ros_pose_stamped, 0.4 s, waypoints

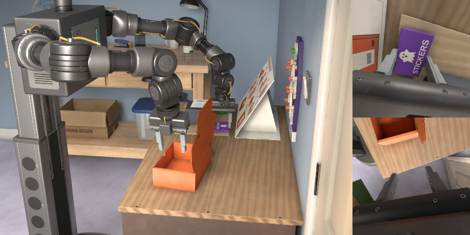R 543 -303 213, 0 26 -97, 100 -2 -1, 60. L 573 364 24, 0 0 -100, -99 -16 0, 58. Base. Camera 902 -1486 785, -26 90 -36, 96 27 -2
right_pose: {position: {x: 0.5427, y: -0.3032, z: 0.2135}, orientation: {x: -0.710, y: -0.692, z: -0.091, w: 0.093}}
right_gripper: {position: 0.0603}
left_pose: {position: {x: 0.5730, y: 0.3644, z: 0.0236}, orientation: {x: 0.762, y: -0.647, z: -0.001, w: 0.001}}
left_gripper: {position: 0.0578}
base: {forward: 0.0000, left: 0.0000, turn_left: 0.000}

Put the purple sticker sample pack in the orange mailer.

right_pose: {position: {x: 0.5427, y: -0.3031, z: 0.2135}, orientation: {x: -0.710, y: -0.692, z: -0.091, w: 0.093}}
left_pose: {position: {x: 0.5734, y: 0.3642, z: 0.0474}, orientation: {x: 0.762, y: -0.647, z: -0.001, w: 0.001}}
left_gripper: {position: 0.0538}
